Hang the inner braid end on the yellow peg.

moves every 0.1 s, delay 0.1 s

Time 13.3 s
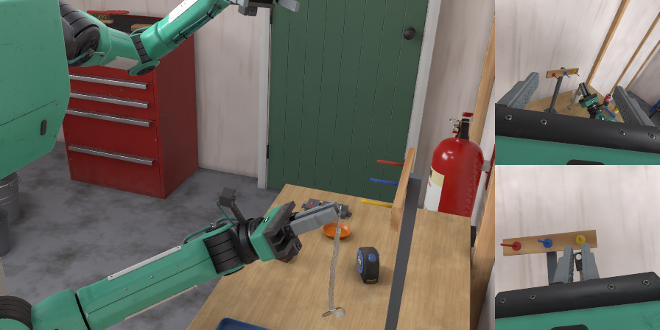C526 R537603425581447473464493407012e409645400 L515543528542508409411485458110e425591616

R498498499
R497498499
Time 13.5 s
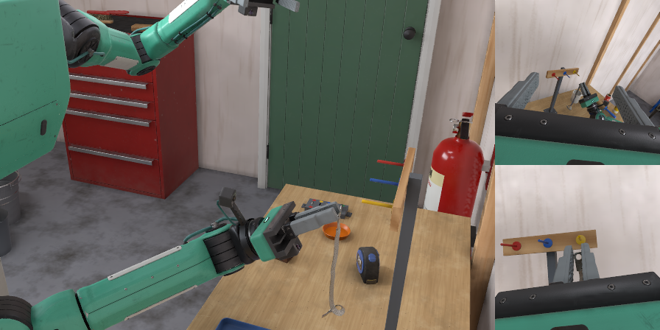C526 R537603425581447473464493407012e409645400 L515543528542508409411485458110e425591616

hold
hold
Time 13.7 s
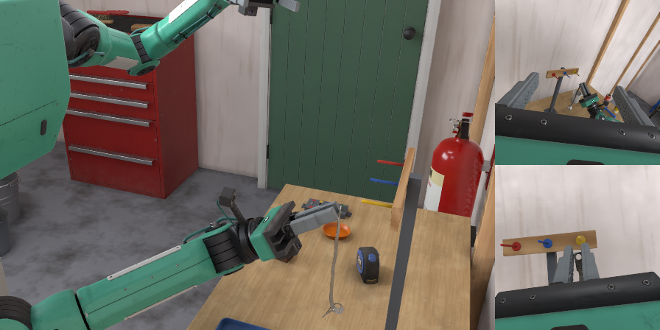C526 R537603424581448473464493407012e409645400 L515543528542508409411485458110e425591616

hold
hold
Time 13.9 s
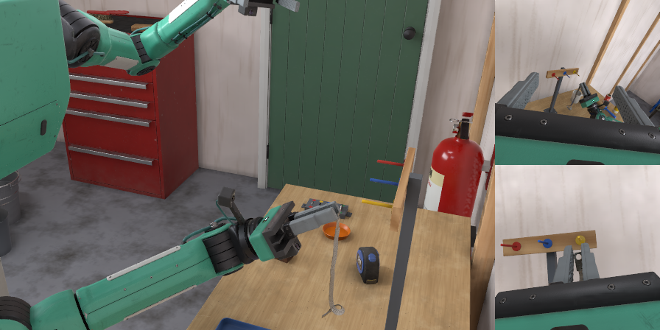C526 R537603424581448473464493407012e409645400 L515543528542508409411485458110e425591616

hold
hold
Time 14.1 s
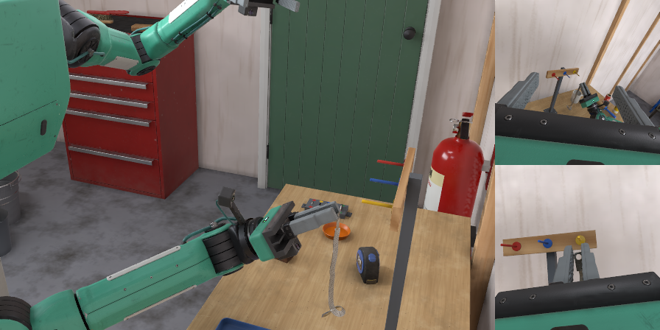C526 R537603424581448473464493407012e409645400 L515543528542508409411485458110e425591616

hold
hold
